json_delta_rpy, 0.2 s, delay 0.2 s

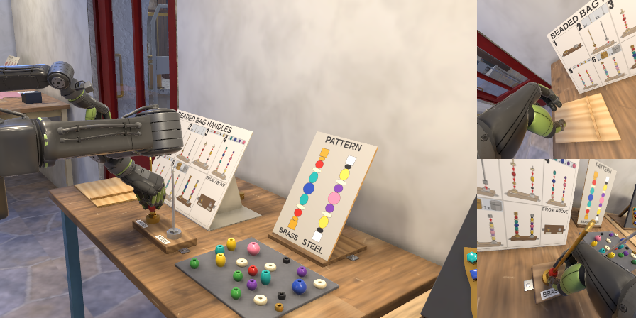R 502 7 71, 20 23 -95, 74 -67 -1, 7, tips 15 32 124, 15 63 125, 7 45 64, -10 43 57, -22 41 52. L 522 332 207, 1 0 -100, -99 -17 -1, 25, tips 15 -27 125, 23 -67 125, 6 -66 126, -10 -40 66, -21 -39 60. Base. Camera -145 -1018 547, 66 70 -27, 73 -69 2

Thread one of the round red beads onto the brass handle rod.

{"right": {"position": {"x": -2.4, "y": -2.8, "z": 1.6}, "grip": 0.10, "thumb": {"thumb_x": 0.0, "thumb_y": -5.2, "thumb_z": 1.0}, "index": {"index_x": -0.1, "index_y": 5.2, "index_z": 1.0}}}
